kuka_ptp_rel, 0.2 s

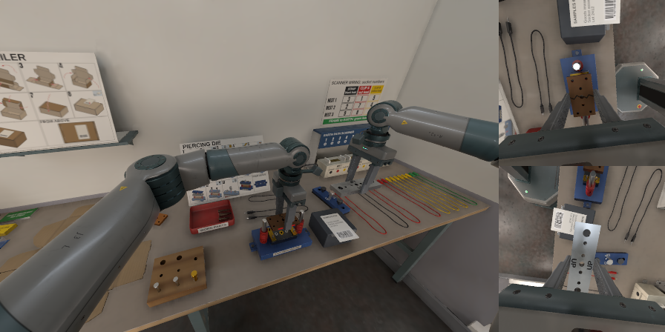R joints 124 72 -115 98 -79 96 -68, 535 -528 998, 0 0 -100, 100 5 0, 54. L joints 93 -14 -88 75 93 -92 3, 516 -239 914, 0 0 -100, -100 -6 0, 56. Torso joints 622. Base. Camera 145 -27 1371, 84 -20 -50, -24 -97 0

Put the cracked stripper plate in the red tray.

R: PTP_REL {A1 -0.02, A2 -0.05, A3 0.00, A4 -0.02, A5 0.01, A6 -0.01, A7 0.02}
R: GRIP(43.5)
L: PTP_REL {A1 1.34, A2 1.86, A3 1.47, A4 0.56, A5 1.02, A6 -1.56, A7 -1.08}
L: GRIP(45.8)
